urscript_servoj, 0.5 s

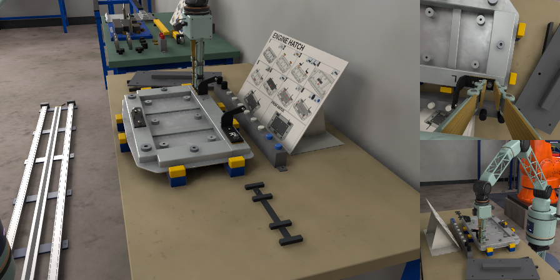R joints -30 44 84 0 52 30, 793 438 92, 0 -1 -100, 0 100 -1, 22. Torso joints 22. Camera 469 -841 558, 24 84 -48, 96 -28 0
servoj([-0.5222, 0.7675, 1.4695, -0.0031, 0.9108, 0.5212])
rq_move(223)
set_torso([0.022])

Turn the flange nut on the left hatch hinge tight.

servoj([-0.5112, 0.7753, 1.4510, -0.0047, 0.9152, 0.5120])
